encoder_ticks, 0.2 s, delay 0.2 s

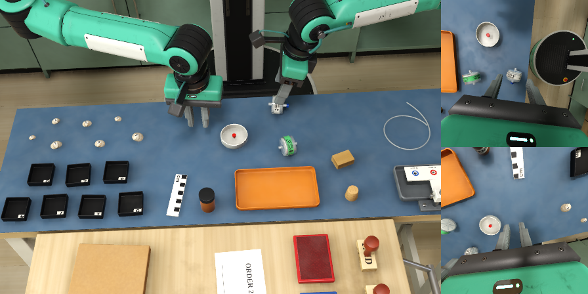R joints 78 31 -82 99 -100 93 -106, 584 -105 71, 0 0 -100, -13 -99 0, 20. L joints 80 37 -87 112 87 -78 158, 510 77 78, -3 -23 -97, -99 11 0, 53. Torso joints 576. Camera 1280 -29 948, -58 -3 -81, 2 100 -5
2931,2399,1119,3173,905,3109,847,20,2963,2474,1061,3328,3038,1162,3845,53,576

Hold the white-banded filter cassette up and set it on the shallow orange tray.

2930,2400,1119,3173,906,3109,845,20,2957,2471,1059,3327,3031,1166,3853,53,576
